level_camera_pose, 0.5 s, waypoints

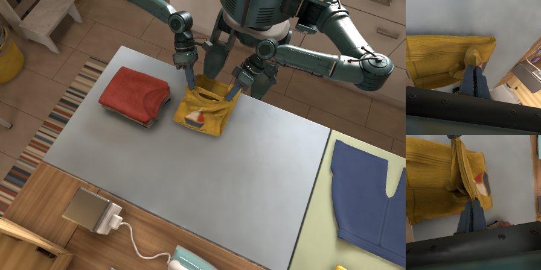R -19 873 541, 16 77 -61, -25 -57 -78, 3. L 114 884 498, -50 78 -39, -27 -56 -78, 4. Base. Camera 978, 2 93 37, 100 -2 0
R495718385516577439475443422003 L528721374450578461473444422004 B500500500

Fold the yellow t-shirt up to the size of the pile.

R496720387512576436471442424000 L530722374448576462470441425001
